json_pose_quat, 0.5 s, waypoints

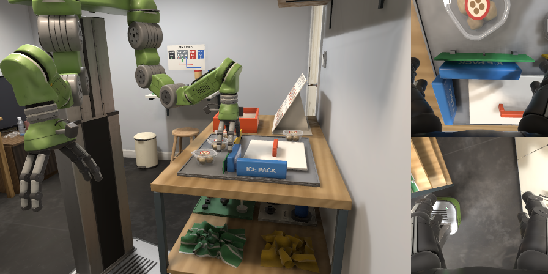R 417 -487 138, 18 0 -98, 3 -100 0, 126, tips 18 -74 147, 18 74 147, -18 74 147, -18 -74 147. L 528 86 86, 0 0 -100, -27 96 0, 126, tips 18 93 134, 18 -92 134, -18 -92 134, -18 92 134. Base. Camera 974 -833 412, -49 83 -28, 86 50 -3
{"right": {"position": [0.417, -0.487, 0.138], "rotation": [0.001, -0.996, -0.017, -0.088], "gripper": 0.126, "thumb": [0.018, -0.074, 0.147], "index": [0.018, 0.074, 0.147], "middle": [-0.018, 0.074, 0.147], "ring": [-0.018, -0.074, 0.147]}, "left": {"position": [0.528, 0.086, 0.086], "rotation": [0.002, 0.136, -0.991, -0.002], "gripper": 0.126, "thumb": [0.018, 0.093, 0.134], "index": [0.018, -0.092, 0.134], "middle": [-0.018, -0.092, 0.134], "ring": [-0.018, 0.092, 0.134]}, "base": [0.000, 0.000, 0.000]}

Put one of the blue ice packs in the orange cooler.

{"right": {"rotation": [0.000, -0.996, -0.017, -0.089]}, "left": {"position": [0.525, 0.089, 0.052], "rotation": [0.002, 0.136, -0.991, -0.001], "thumb": [0.018, 0.092, 0.134]}}
